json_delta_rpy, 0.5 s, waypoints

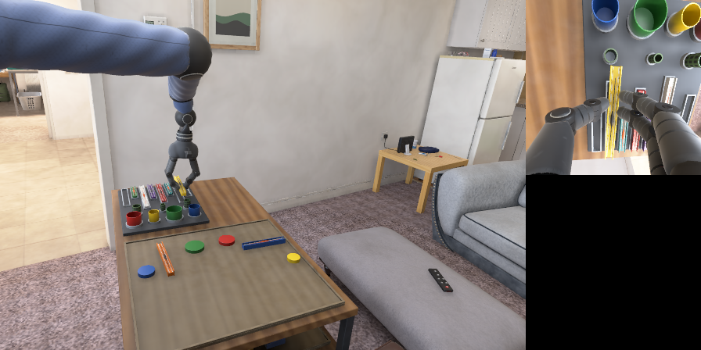R 906 -46 87, -8 5 -100, -79 61 9, 13, tips 0 -18 177, 15 18 178, -15 17 179. Base. Camera -41 -923 616, 82 45 -35, 49 -87 5

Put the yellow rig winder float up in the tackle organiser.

{"arm": {"position": {"x": 21.7, "y": 29.5, "z": -25.6}, "rotation": {"roll": 0.5, "pitch": -0.4, "yaw": 0.5}, "grip": 0.00, "thumb": {"thumb_x": 0.0, "thumb_y": 8.1, "thumb_z": -2.8}, "index": {"index_x": 0.0, "index_y": -5.5, "index_z": -1.7}, "middle": {"middle_x": 0.0, "middle_y": -8.3, "middle_z": -2.7}}}
